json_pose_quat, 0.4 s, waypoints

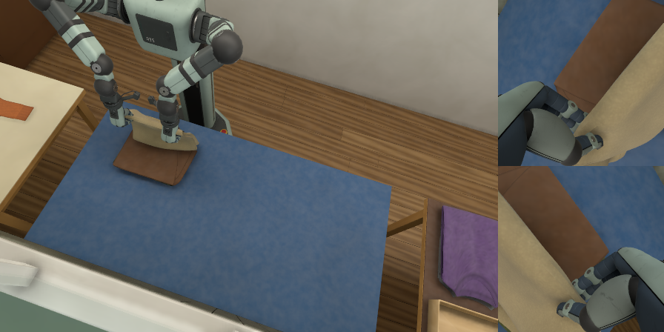R 413 -27 175, -52 0 -85, 85 5 -52, 3, tips 14 22 104, 17 38 104, 4 38 105, -11 40 103. L 413 157 175, -53 1 -85, -85 7 53, 3, tips 13 -24 104, 18 -39 104, 4 -40 105, -11 -39 103. Base. Camera 913 546 1175, -42 -6 -91, -30 95 7
{"right": {"position": [0.413, -0.027, 0.175], "rotation": [0.198, -0.664, -0.697, 0.185], "gripper": 0.003, "thumb": [0.014, 0.022, 0.104], "index": [0.017, 0.038, 0.104], "middle": [0.004, 0.038, 0.105], "ring": [-0.011, 0.040, 0.103]}, "left": {"position": [0.413, 0.157, 0.175], "rotation": [0.198, 0.657, -0.703, -0.189], "gripper": 0.003, "thumb": [0.013, -0.024, 0.104], "index": [0.018, -0.039, 0.104], "middle": [0.004, -0.040, 0.105], "ring": [-0.011, -0.039, 0.103]}, "base": [0.000, 0.000, 0.000]}

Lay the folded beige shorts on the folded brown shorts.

{"right": {"position": [0.509, -0.027, 0.094], "rotation": [0.240, -0.650, -0.684, 0.228], "gripper": 0.000, "thumb": [0.018, 0.061, 0.083], "index": [0.014, 0.016, 0.090], "middle": [0.005, 0.026, 0.098], "ring": [-0.011, 0.039, 0.102]}, "left": {"position": [0.510, 0.157, 0.095], "rotation": [0.237, 0.646, -0.689, -0.227], "gripper": 0.000, "thumb": [0.018, -0.063, 0.083], "index": [0.014, -0.017, 0.090], "middle": [0.005, -0.026, 0.097]}}
